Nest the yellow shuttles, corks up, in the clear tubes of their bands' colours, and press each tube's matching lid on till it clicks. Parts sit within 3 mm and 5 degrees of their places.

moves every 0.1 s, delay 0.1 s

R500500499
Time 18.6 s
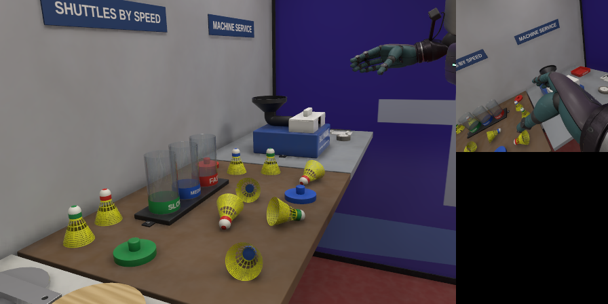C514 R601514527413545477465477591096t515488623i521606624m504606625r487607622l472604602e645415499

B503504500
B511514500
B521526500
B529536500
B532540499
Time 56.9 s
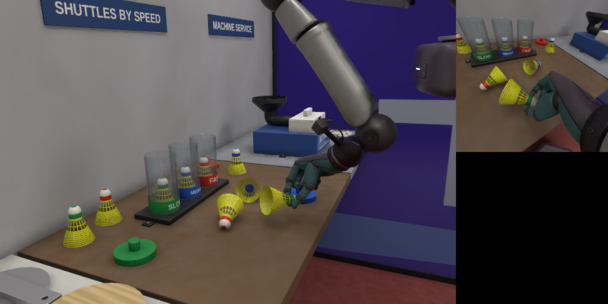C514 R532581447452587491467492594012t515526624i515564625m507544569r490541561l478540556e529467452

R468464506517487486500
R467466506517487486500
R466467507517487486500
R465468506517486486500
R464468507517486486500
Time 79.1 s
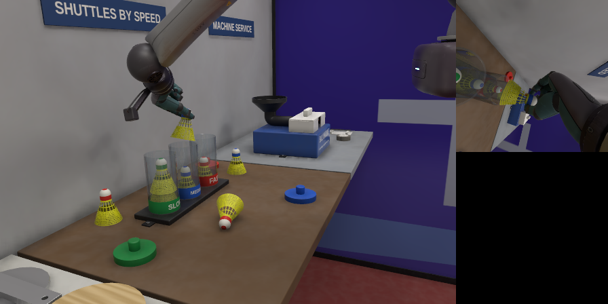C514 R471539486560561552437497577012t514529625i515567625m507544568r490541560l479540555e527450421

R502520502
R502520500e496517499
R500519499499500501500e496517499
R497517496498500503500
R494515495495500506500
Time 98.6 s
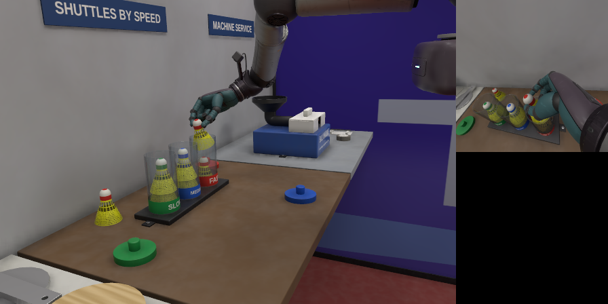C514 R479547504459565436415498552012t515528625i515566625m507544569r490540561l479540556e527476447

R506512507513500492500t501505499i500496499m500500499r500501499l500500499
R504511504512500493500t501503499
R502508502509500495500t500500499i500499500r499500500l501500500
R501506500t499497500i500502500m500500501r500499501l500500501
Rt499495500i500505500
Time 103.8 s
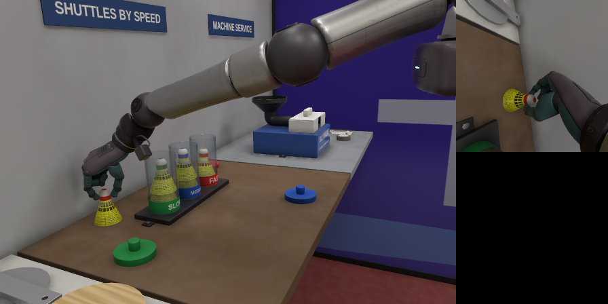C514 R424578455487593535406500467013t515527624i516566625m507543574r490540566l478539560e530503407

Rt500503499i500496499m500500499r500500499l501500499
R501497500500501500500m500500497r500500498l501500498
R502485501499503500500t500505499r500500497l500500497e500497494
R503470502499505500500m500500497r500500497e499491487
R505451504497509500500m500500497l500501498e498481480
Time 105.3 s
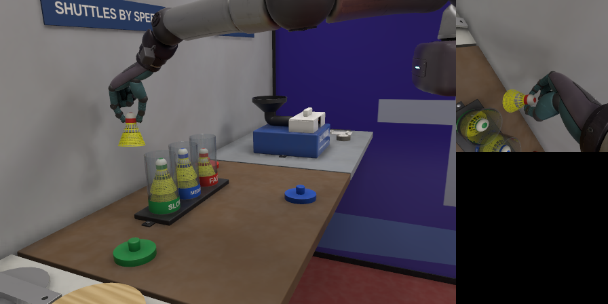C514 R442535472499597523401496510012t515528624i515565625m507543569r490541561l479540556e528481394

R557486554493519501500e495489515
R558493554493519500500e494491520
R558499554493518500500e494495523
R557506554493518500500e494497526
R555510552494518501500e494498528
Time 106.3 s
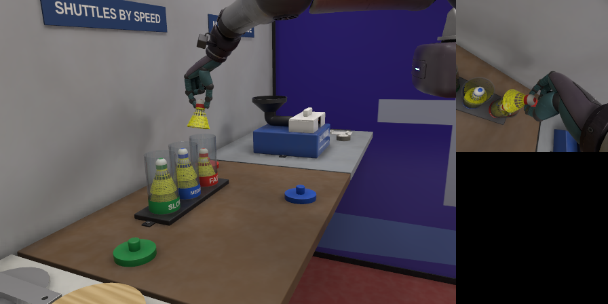C514 R481534509504600506415500553012t515528624i515565625m507543569r490541561l479540556e524477409

hold
hold
hold
R502505501500500501500
R502511501500500502500
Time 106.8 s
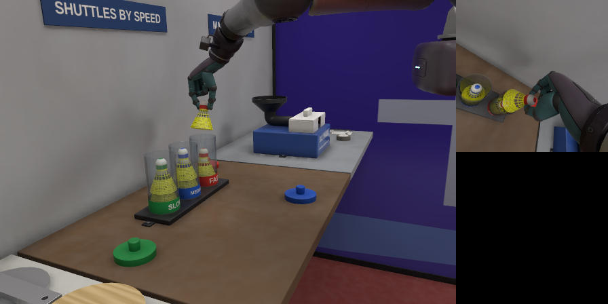C514 R482535510504600506415500553012t515528624i515565625m507543569r490541561l479540556e524477409

R503517502
R503520502
R503520502
R502520501
R500522498502500499500e502517496
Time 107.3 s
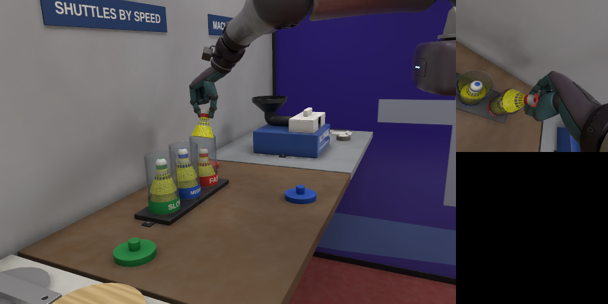C514 R482542511503600506415499553012t515528624i515565625m507543569r490541561l479540556e524480410

R497524494504500497500
R494526489508500495500
R491526485510500494500
R493524487511500494500
R495520491509500494500t500503500m500500499
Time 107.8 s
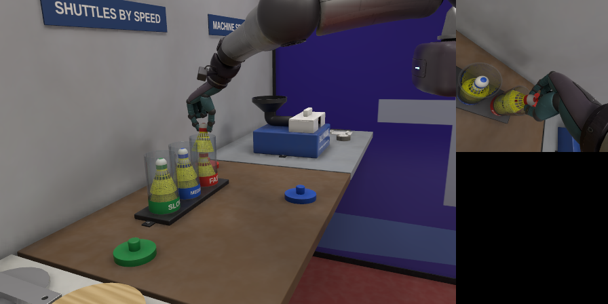C514 R480552508508599514415499553012t515528624i515565625m507543569r490541561l479540556e526487406

R498515496506500496500t500501500i500499500m500500499
R500510499t500499500i500501500m500500501
Rt500498500i500502500m500500501
Ri500502500
hold
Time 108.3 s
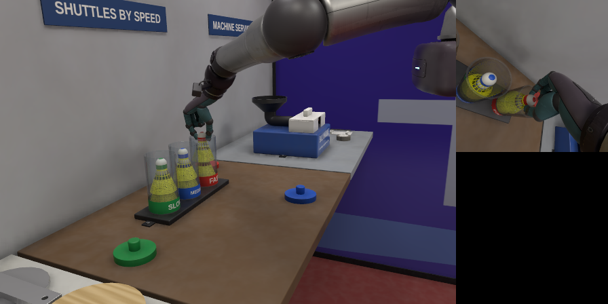C514 R479557506512597521415499553014t514526624i515566625m507543569r490541561l479540556e527492402

Ri500502500m500500502r500500502l500500501
Rl500500502
Rm500500502
Rm499500502r500500502l500500502
Rm499500502
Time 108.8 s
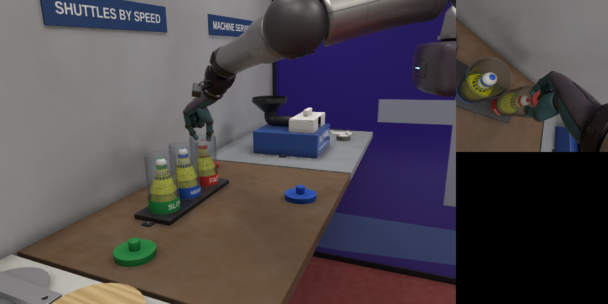C514 R479557506512597521415499553016t514525624i515569625m507543571r491541563l479540557e528492402

Rm500500502r499500502
R502497502m500500502l500499501e501503500
R502488504r500499501
R502480511499502502500r500499501
R501482526497507505500
R501491540494513508500t501495500i500504500e492490538
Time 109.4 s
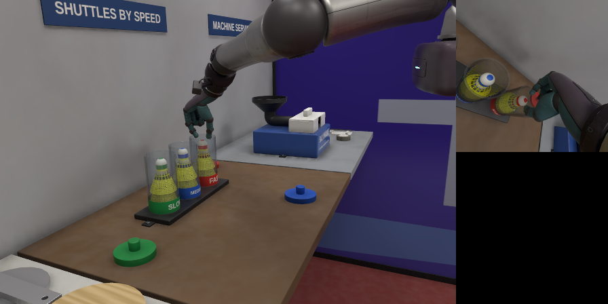C514 R480554507512597520416499554016t514525624i515569625m506543574r490540566l478539559e527491402

R502503551492517511500e493495549
R502512554491520513500e495499554
R502518555490520514500e499502556
R503525554490520513500t498502500e502506558
R502529554490520514500e506509557
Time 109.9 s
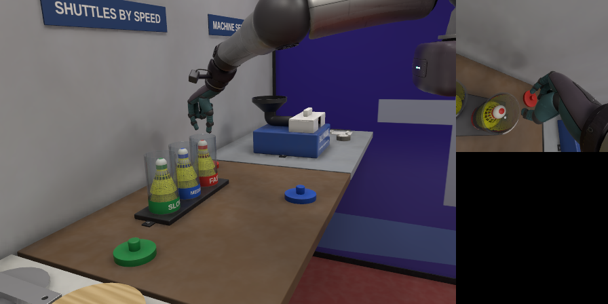C514 R479554524502600509429495571024t516519624i515573625m506543574r490540566l478539559e525488419

R503527551491520514500e509510555
R503529548491521514500
R503531547491521514500
R502534545491520513500
R503536542491519513500
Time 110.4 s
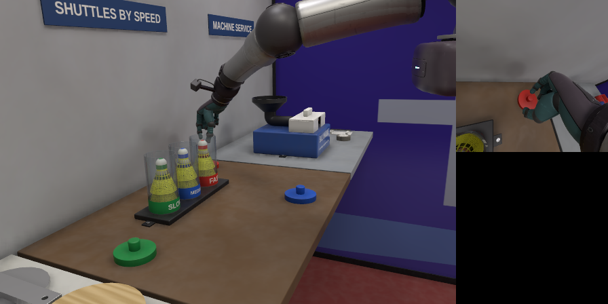C514 R478566544485599497452496588023t515521624i515573625m506543574r490540566l478539559e528492442

R502532535492516511500
R502527526494512509500
R501517516
hold
R501503502500502501500
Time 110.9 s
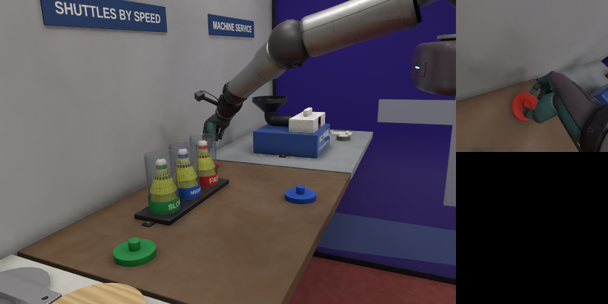C514 R478578557471595491471500596023t515521624i515573625m506543574r490540566l478539559e536498459

hold
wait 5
R501498499
hold
hold
hold
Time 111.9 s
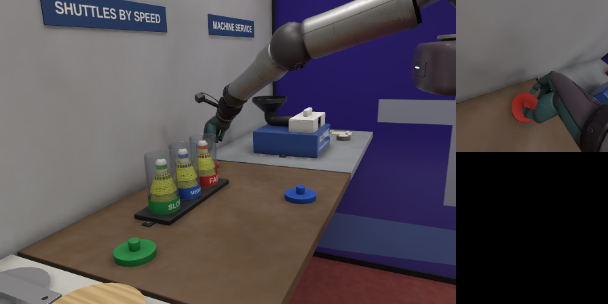C514 R478579557470595492473500596023t515521624i515573625m506543574r490540566l478539559e536499460

R501507499e504509503
R502516499500499500500e508514505
R502523499
R502524499t500505500i499495500
R501518500
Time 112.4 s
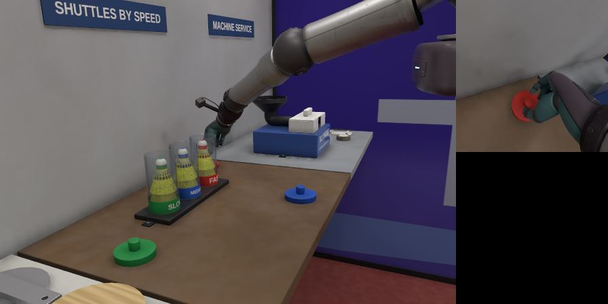C514 R478584557470595491472500596022t515521624i515573625m506543574r490540566l478539559e538502461

R502512500t500505500i500495500
Rt500504500i500494500
Rt500504500i500494500
Rt500504500i500494500
Rt500504500i501494500
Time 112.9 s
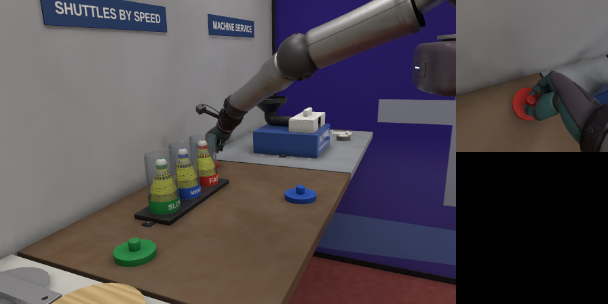C514 R478588557470595491472500596011t515528624i515564626m506543574r490540566l478539559e541505463

Rt500502499i501496499
Rt500508498i501491497m500500498r500501499l501500499
R501498499t501513496i502487495m500500497r500500497l501500497
R501488498t501515495i502486495m500500497
R501475496500501500500t501516496m500500497r500500497l501500497
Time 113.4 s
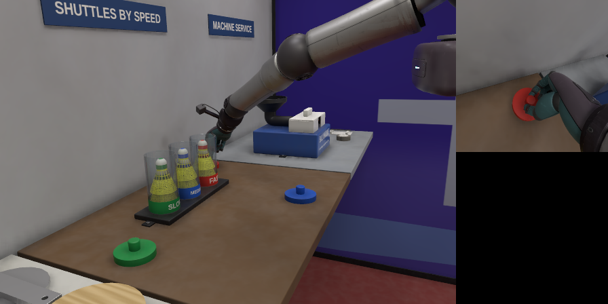C514 R478588557470595491472500596009t515529624i516561625m506543572r490540564l479539557e541505463

R501458491500503500500t501515496m500500497r500500497
R501446485500504500500m500500497l501501498e472470465
R501439477500505500500m500500497r500500497l500500498e471467453
R502438469500505500500
R502440461500505500500m500500497r500501497l500500498
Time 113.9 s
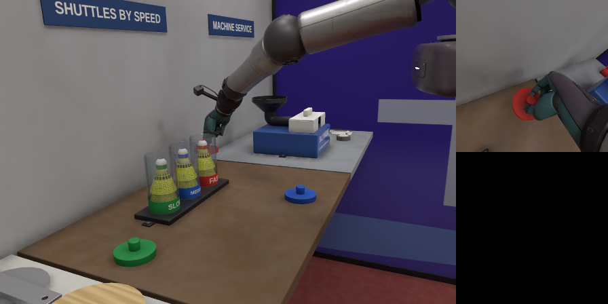C514 R479571553470595493476500597008t515529624i515561625m506544568r490540560l479540554e532495453

R503444455500505499500e479467441
R503449450500505499500m500500497l500501498e484471437
R503453445500506499500e488473436
R503460441500506500500m500501498r500501499l500501499e493476433
R503467437499506500500e498478431
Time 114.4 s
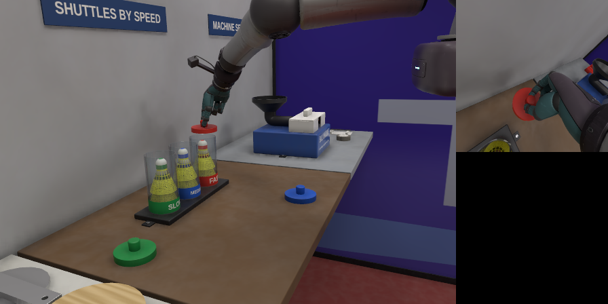C514 R479550535470595495483499599008t515529624i515561625m506544564r490541557l478540551e524483430

R503478435499505500500e503486431
R503488435499505500500r499501499l500501500
R503500444500504500500
R502508457500503500500
R502509474
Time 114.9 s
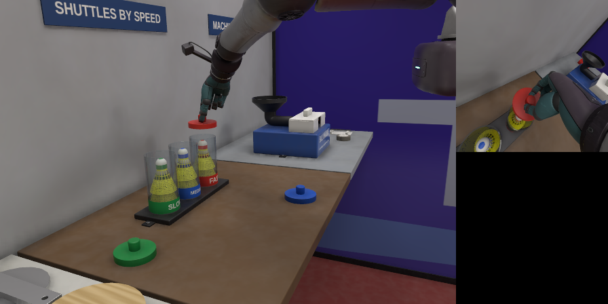C514 R480544511469595497490500600009t515529624i515561625m506545563r490542556l478542551e525477404

hold
hold
hold
hold
R500505501499501499500
R500510502498501498500e499507505
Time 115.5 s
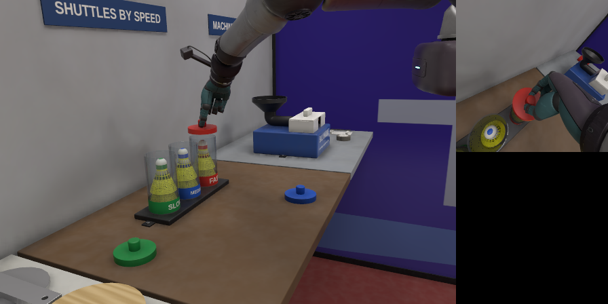C514 R480546506469595498491500600009t515529624i515561625m506545563r490542556l478542551e527477398

R500513502e499511506
R501512501e500511503
R501511501e500507502
R501511500e500506502
R501513500e500506502
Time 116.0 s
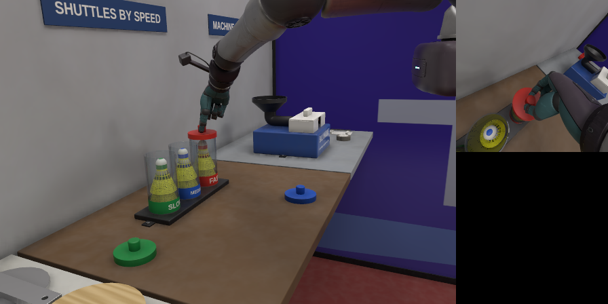C514 R480550506471596496492501600009t515529624i515562625m506545563r490542556l478542551e526480399

R500514500e500509503
R500515500
R499518500
R499519500
R499517499
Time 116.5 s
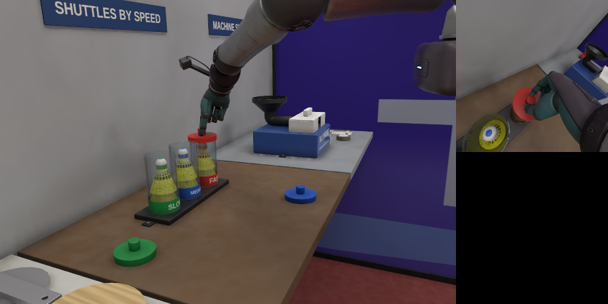C514 R480552507470595497492501600009t515529624i516561625m506545563r490542556l478542551e526481400

R500512499
R500506499
R501502499
R501499499
R502498499
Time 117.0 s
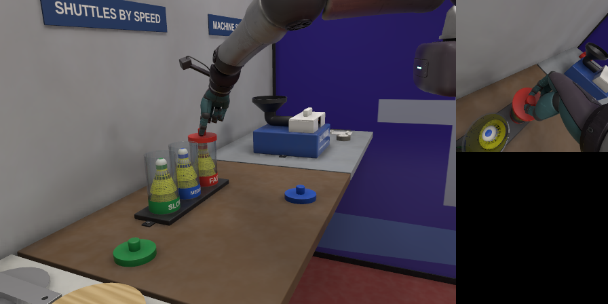C514 R480553507471595496492502600009t515529624i516561625m506545563r490542556l478542551e526481400

hold
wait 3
Rt501510498i502489497r500501500
Rt500503499i500496499
Rt500499500i500501500r500499500
Rt500497500i500503500r500499500
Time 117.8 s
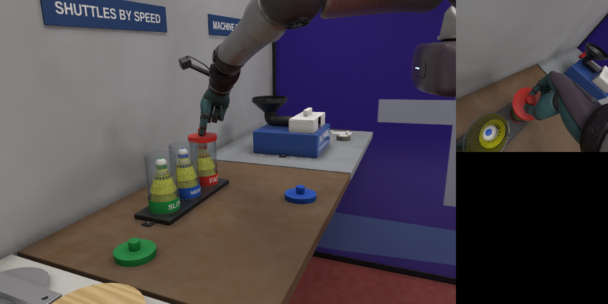C514 R480552506471596496492501600010t515529624i515563626m506545563r490543556l478542551e526480400

Rt500495500i500504500
hold
R501500501t500498500i500503500m500500502r500500501l500499501
Rm500499506r500498503l500500503
R502498501m500500506r500499506l500499504
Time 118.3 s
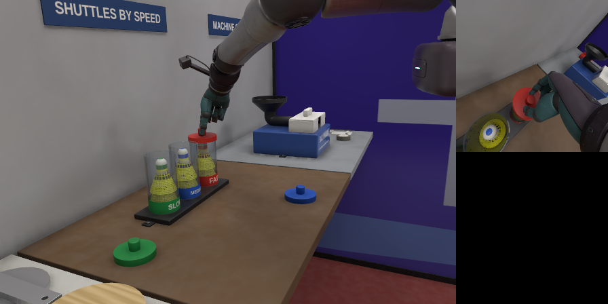C514 R480552506471596496492502600017t515524624i515568626m506545564r490542557l478541552e526480400

R505490499i500501500r500499504e501499496
R512483496500501500500t500496500i500504500m500501503r500500503l501498504
R528488488500504500500m500500502r500500502
R545499481500507499500m500500502r500500502l501499503e509498470
R558512475500509499500m500500502r500500502
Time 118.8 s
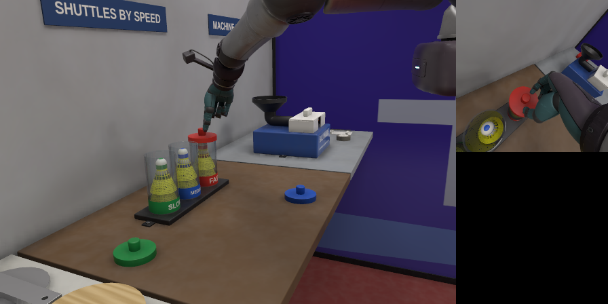C514 R484549505471596497494501600022t515521624i515572626m506545571r490540563l478539558e527479397

R563520473500510498500r500500502
R565525472500511498500m500500502r500500502l500500501e515510465
R565527472500511498500e517515465
R565529473500512498500m500499501e518518466
R564529473500512498500m500499501
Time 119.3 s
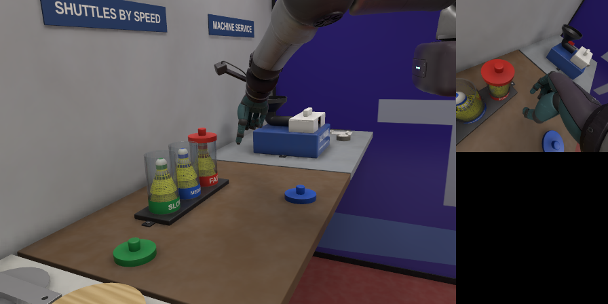C514 R508557494472596501508501600023t515521624i515573626m506544573r490540566l478539559e532481383

R564531473500512498500
R563532474500512498500
R562534474500511498500
R559535476500511498500e521523477
R550533480500509498500e519522481
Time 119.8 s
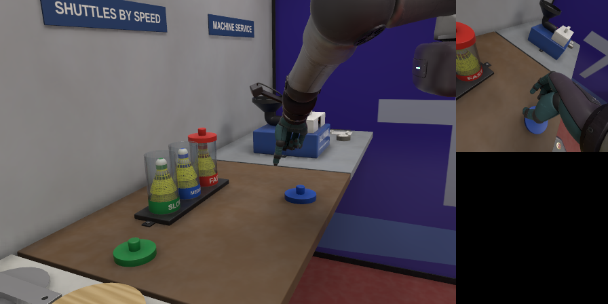C514 R533570484475597505524501597023t515521624i515573626m507543574r490540566l478539560e540488372

R539529485500507499500
R524520491500504499500
hold
hold
hold
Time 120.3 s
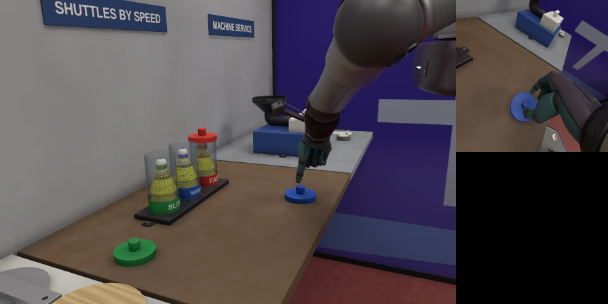C514 R545579479477597508531500595023t515521624i515573626m507543574r490540566l478539560e546495367

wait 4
R501500501
hold
hold
R501509502e496501505
R501517502e493501508
R502523502500501500500e490500512
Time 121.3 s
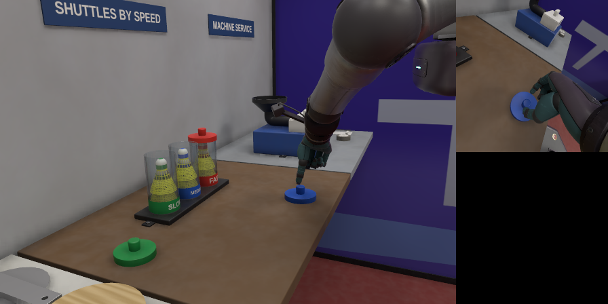C514 R545580479477597507531500595023t515521624i515573626m507543574r490540566l478539560e546496367

R502524501t500505500i500495500e491501512
R501518500e493500510
R502512500t500505500i500494500e494498508
R501506500t500504500i500494500e496498505
Rt500504500i500494500e497498504
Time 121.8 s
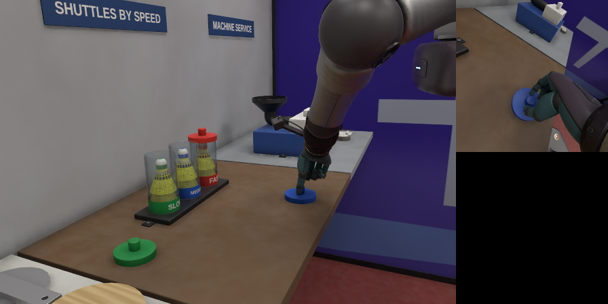C514 R545588479477597508532500595015t515526624i515567626m507543574r490540566l478539560e542496371

Rt500504500i500494500
Rt500504500i500494500
Rt500503499i500496498
Rt500508498i501491497m500500498r500500498l501500498
R500499501t501514496i502487495m500500497r500500497
R497489501500498500500t501515496i502486496m500500497r500500497l501500497
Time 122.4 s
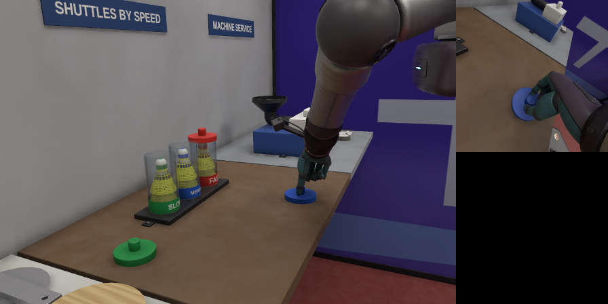C514 R545588479477597508532500595010t515528624i515562625m507544574r490540565l479539559e542495372

R492476501500497500500i502486495m500500497r500500497
R480462502501494500500t501510497i502490497m500500497r500500497l501500497
R469453504500491501500t500506498i501494498m500500497r500500497
R457450505500488501500m500500497r500500497l500500498
R451450506500487500500m500500497r500501498l500501498
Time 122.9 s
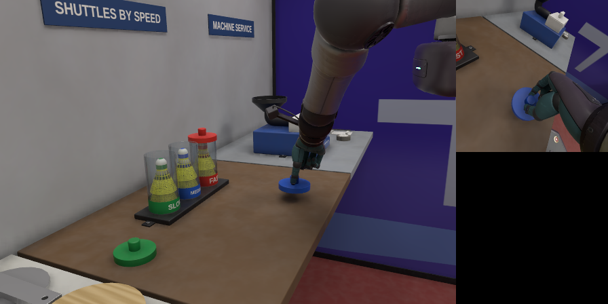C514 R539579479477597507527500596009t515528624i516561625m507544569r490540561l479539555e540488371

R446452505500487500500t501507499m500500497
R443455506500487500500
R441457507500487500500r500502499l500501500
R438460507500487501500
R437462507501487501500
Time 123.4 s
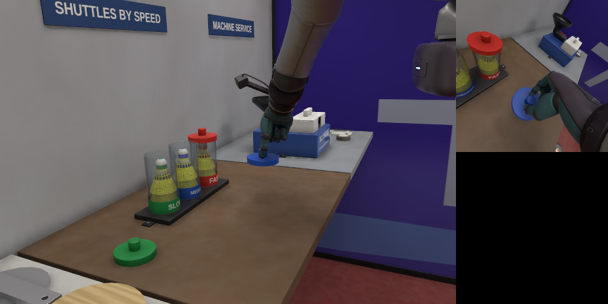C514 R518561481476597502509500600010t515528624i516562625m507544565r490541558l479540553e536468376

R435465507501487501500
R434468506500487501500
R432472507500487500500e493492518
R431478507500487500500e491505517
R433485507500488500500e489514518
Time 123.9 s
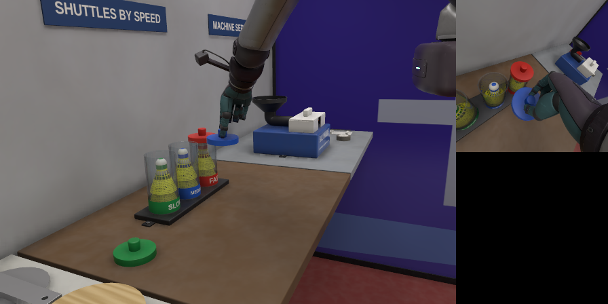C514 R492548483476597498492500600010t515528624i515562625m507544565r490542558l479541553e534455384

R442495505500490501500e489517518
R455504504500492501500t500508498i501493498
R472506503t500509498i501491498m500501499l500500499
Rt501508498i501493498r499500499
Rt501507498
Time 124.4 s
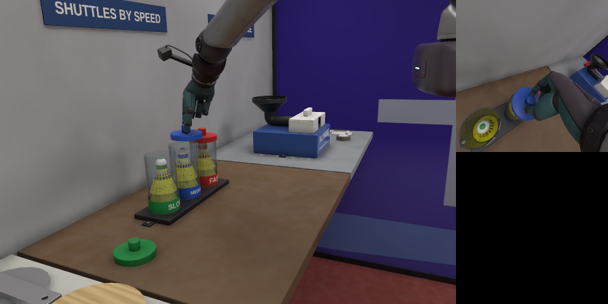C514 R470546485477597495479500598010t515528624i515562625m507544565r490542558l478541553e530461390

hold
Rm500500501
Ri501494499r500500501
R501500500
R501504500500499498500
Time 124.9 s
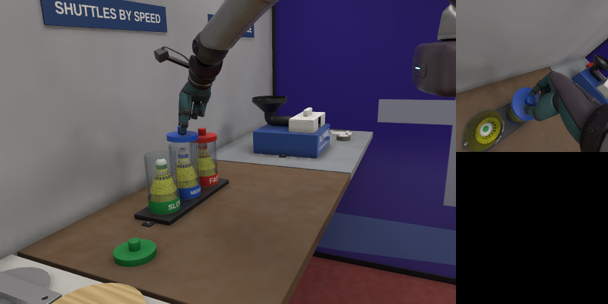C514 R469546485476597495478500598010t515528624i515562625m507545565r490542557l478541552e530462390

R501508499500499497500
R501511499
R500511500
R501511500
R501511501
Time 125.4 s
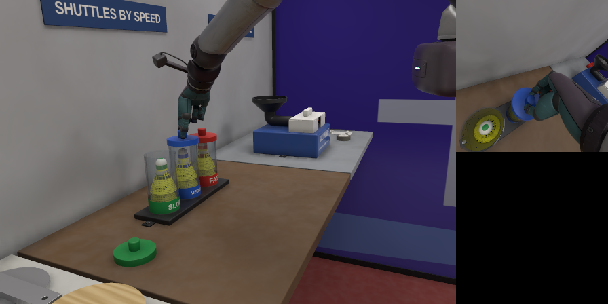C514 R469549484479598495477501597010t515529624i516562626m507545565r490542558l478541552e530464391

R501512500
R500514500
R500515500
R500518499t501508499i501493498
R500518499t500510498i501491497m500500499r500501499
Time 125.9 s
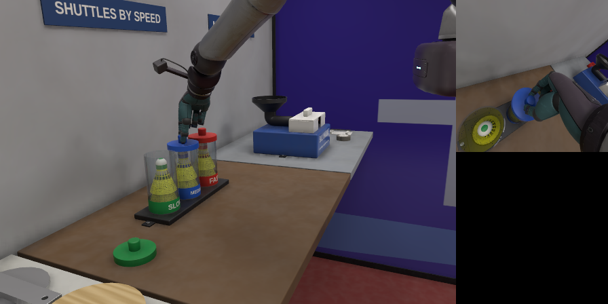C514 R469552485478597495477500597010t515528624i516561626m507545565r490542558l478541552e529466392

R500517499t501512498i502489497r500501498
R500511499t501513497i502488496m500500498l500501499e500509498
R501506499t501515497i502487496
R501501499i502486495
R502498500t501515496
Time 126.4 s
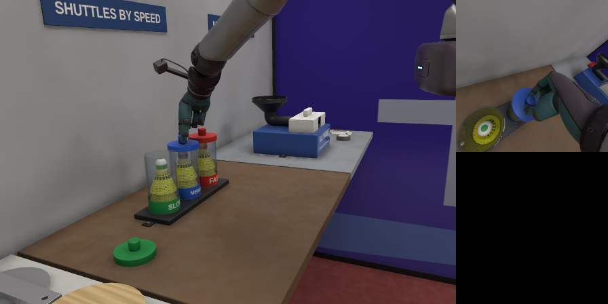C514 R469553485478597495477500597010t515528624i516560625m507545563r490543556l478542551e529466392

R502498500
hold
hold
Rt501510498i502491497
Rt501506499i501494498
Rm500500501l501499501
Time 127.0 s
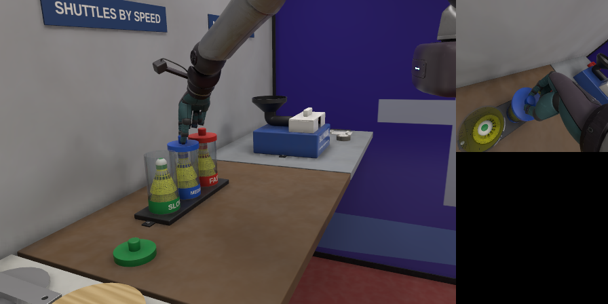C514 R469552484479598495477501597010t515528624i516561625m507545563r490543556l478542551e529466391

Rr500500501
Rm500500502
Rt500503499i500496499m500500501
Rt500500499i500499500m500500499r500500499l500501499
Rt500498500i500502500
Rt500496500i500504500
Rt500495500i500507499m500500502r500499502l500499501
Rt500498500i500506500m500499505l501498505
Ri500503500m499500506r500498506l500499503
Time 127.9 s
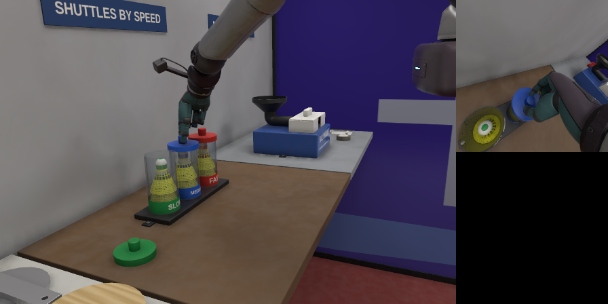C514 R469552484479598495477500597017t515524624i515566625m507545564r490542557l478542551e529466391

Rm499500506r500499504l501498503
R501492500t500501500m499500506l501498503
R501480498m500500502r500500502
R498471487500498500500t500497500i499504500m500500502r500500502
R493470468499494501500m500500502r500500502l500500502e512482477
